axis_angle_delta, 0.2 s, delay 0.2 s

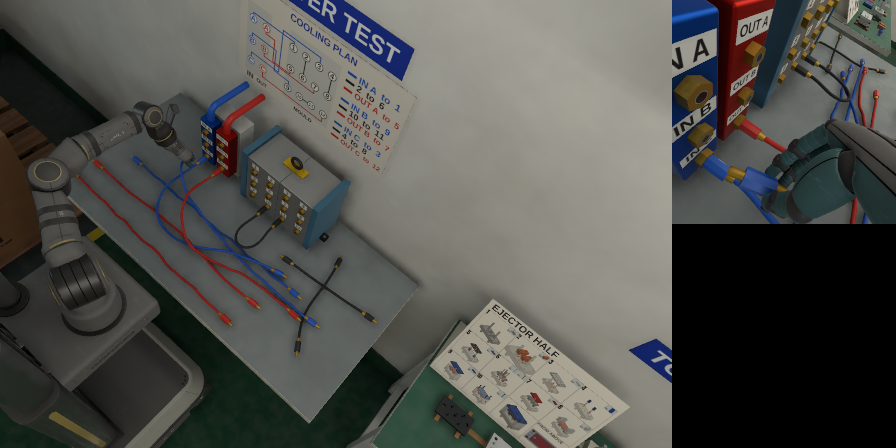R 549 205 121, 30 23 -93, -1 -97 -25, 10, tips 10 24 105, 20 46 106, 4 47 107. Base. Camera -60 -570 1392, 50 19 -84, 61 -77 19

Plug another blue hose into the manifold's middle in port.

position: 2.1 0.0 -0.1; rotation: 0.56 -0.02 -0.83 1.7; gripper: 0.0; thumb: 0.5 2.5 -0.9; index: -0.4 -1.5 -0.7; middle: 0.0 -1.1 -0.5
base: 0.0 0.0 0.0
